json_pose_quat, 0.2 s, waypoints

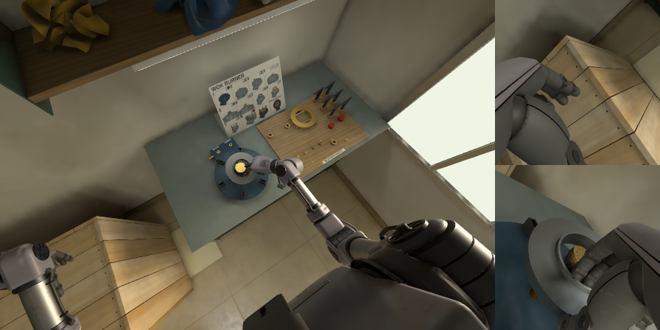R 441 -207 105, 27 14 -95, 66 70 29, 30, tips 15 22 124, 22 67 125, 5 67 126, -12 43 55, -28 40 51. L 410 524 292, -54 21 -81, -84 -13 52, 96, tips 15 12 123, 26 -105 124, 5 -106 125, -16 -106 122, -40 -102 103. Base. Camera 207 -29 943, 31 -19 -93, -53 -85 0
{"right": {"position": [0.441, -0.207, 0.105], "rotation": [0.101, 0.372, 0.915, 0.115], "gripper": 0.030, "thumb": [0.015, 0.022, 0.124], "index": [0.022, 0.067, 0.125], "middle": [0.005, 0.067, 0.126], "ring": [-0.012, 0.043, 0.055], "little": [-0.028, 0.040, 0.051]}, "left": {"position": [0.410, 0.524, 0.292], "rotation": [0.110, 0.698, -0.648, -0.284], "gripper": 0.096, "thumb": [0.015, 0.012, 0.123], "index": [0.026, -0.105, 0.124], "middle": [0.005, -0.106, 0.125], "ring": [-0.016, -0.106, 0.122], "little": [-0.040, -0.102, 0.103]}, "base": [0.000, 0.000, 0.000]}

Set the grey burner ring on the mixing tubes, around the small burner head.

{"right": {"position": [0.442, -0.207, 0.105], "rotation": [0.102, 0.372, 0.915, 0.115], "gripper": 0.015, "thumb": [0.017, 0.035, 0.122], "index": [0.022, 0.061, 0.124], "middle": [0.005, 0.063, 0.125], "little": [-0.027, 0.039, 0.051]}, "left": {"position": [0.411, 0.524, 0.292], "rotation": [0.111, 0.698, -0.649, -0.282]}}
